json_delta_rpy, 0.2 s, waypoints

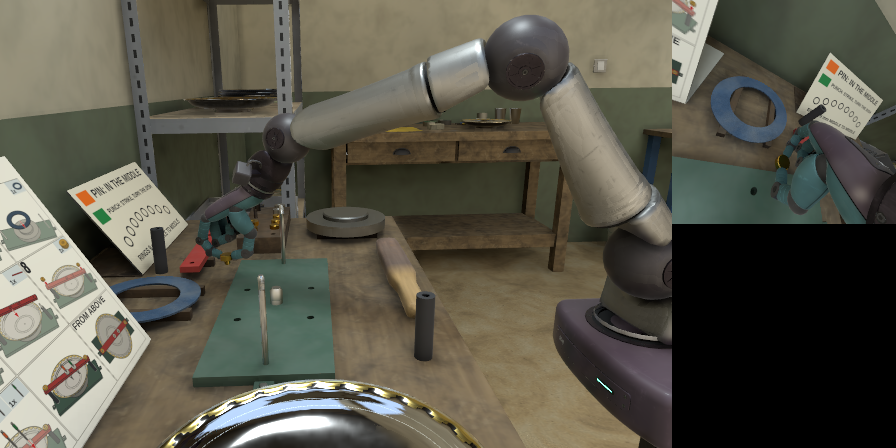R 689 -152 860, -1 0 -100, 94 -35 0, 8, tips 18 30 107, 18 62 108, 7 45 62, -10 43 56, -22 42 51. Base. Camera 538 633 1147, -4 -96 -28, -100 5 -1

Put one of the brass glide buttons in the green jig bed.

{"arm": {"position": {"x": -9.3, "y": 77.5, "z": -12.7}, "rotation": {"roll": 0.5, "pitch": -0.1, "yaw": 11.5}, "grip": 0.00, "thumb": {"thumb_x": 0.4, "thumb_y": 7.4, "thumb_z": -3.8}, "index": {"index_x": 1.7, "index_y": -10.0, "index_z": -4.3}, "middle": {"middle_x": 0.0, "middle_y": 0.0, "middle_z": -0.1}, "ring": {"ring_x": -0.1, "ring_y": 0.2, "ring_z": -0.1}, "little": {"little_x": 0.4, "little_y": 0.0, "little_z": -0.1}}, "base": {"forward": 0.0, "left": -0.2, "turn_left": 0.0}}
